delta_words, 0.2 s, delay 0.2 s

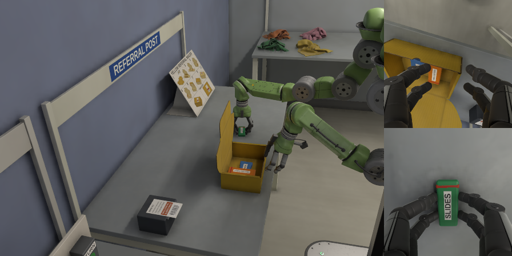R 207 949 1637, 0 100 0, 99 0 -12, 31, tips 18 -23 146, 18 23 146, -18 23 146, -18 -24 146. L 264 824 1163, -31 93 20, -10 18 -98, 58, tips 18 37 146, 18 -37 147, -18 -37 146, -18 37 147. Base. Camera 1763, -3 49 87, 100 6 0

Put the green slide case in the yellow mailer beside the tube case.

R up 39 close 14t500510497i500485495m500486496r500514496 L right 0 open 1t500500500i500500500m500500500r500500500 B500500500
